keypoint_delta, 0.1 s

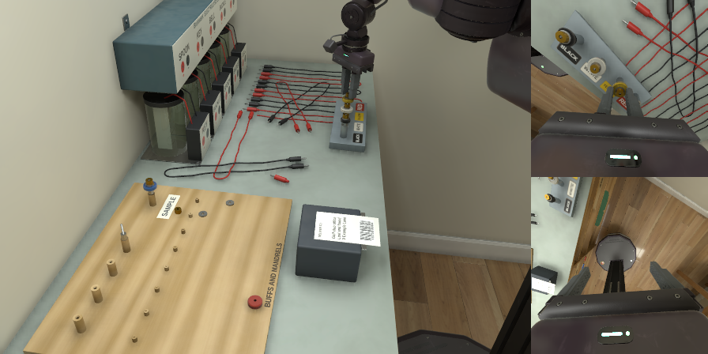R 485 313 972, 0 100 0, 93 0 36, 110. L 232 541 1170, 0 100 0, -52 0 86, 22. Base. Camera 635, 1 58 82, 100 -1 0

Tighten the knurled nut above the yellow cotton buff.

R500500500 L500500499484500486513500516 B500500500
